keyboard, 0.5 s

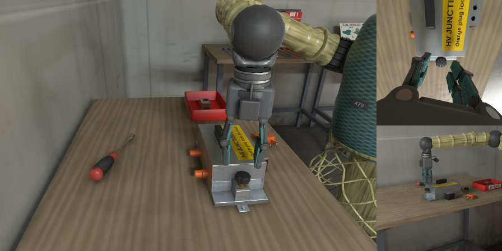R 115 288 464, 1 100 0, 99 -1 -17, 48. Base. Camera 409, 1 44 90, 100 -2 0

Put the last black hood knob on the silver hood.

> a12 r15 w112 q6
